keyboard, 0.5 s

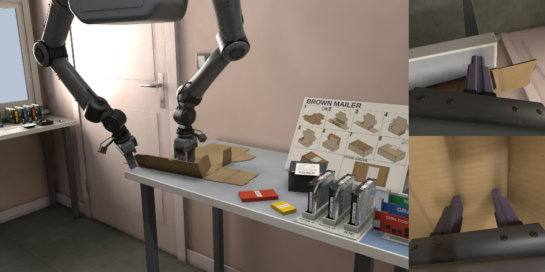R -84 491 1446, 0 100 0, -50 0 -87, 50. L -299 478 1454, 19 93 32, -51 -18 84, 0. Base. Camera 1307, -1 25 97, 100 3 0

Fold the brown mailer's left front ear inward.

R> r1 w6 e2 L> d1 w2 i1 e1
